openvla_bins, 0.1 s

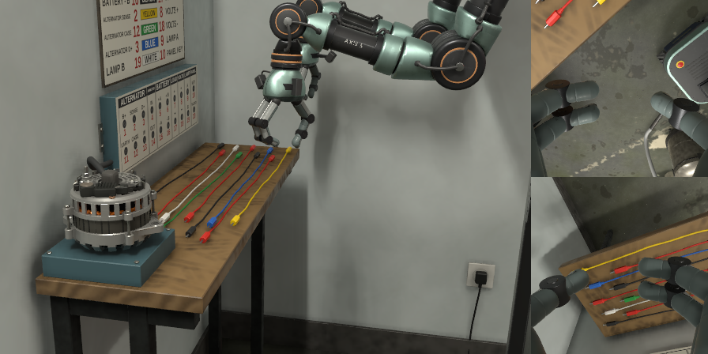R 105 -210 1727, -3 94 33, -50 27 -82, 42, tips 0 -36 135, 12 23 131, -12 23 131. L 31 -62 1267, -5 97 22, 79 -10 60, 45, tips 0 37 137, 12 -25 131, -12 -25 131. Base. Camera 501, 1 -95 -30

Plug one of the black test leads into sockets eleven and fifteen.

128 128 131 128 136 131 59 128 129 128 128 128 128 128 128 128 126 130 127 127 142 133 64 128 127 128 128 128 128 128 128 128 128 128 128
